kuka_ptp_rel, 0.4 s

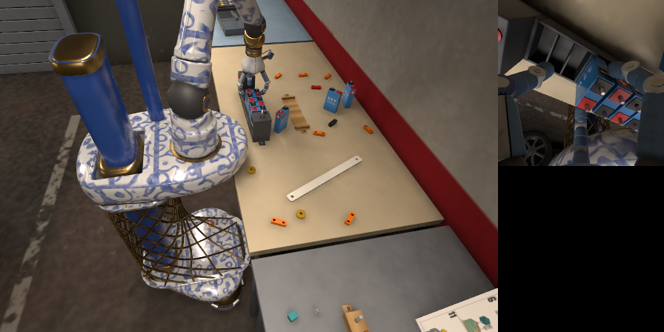R joints -59 24 -8 120 6 37 136, 301 306 950, 0 0 -100, 0 -100 0, 72, tips 0 -44 146, 38 22 146, -38 22 146. Torso joints 586. Base. Camera 80 -659 1607, 15 64 -75, 98 -19 3

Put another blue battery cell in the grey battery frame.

PTP_REL {A1 -0.23, A2 -2.35, A3 -0.48, A4 -0.93, A5 -0.65, A6 3.26, A7 0.37}
GRIP(80.3)
SET_thumb({thumb_x 0.0, thumb_y -1.6, thumb_z 0.1})
SET_middle({middle_x -1.5, middle_y 0.5, middle_z 0.0})
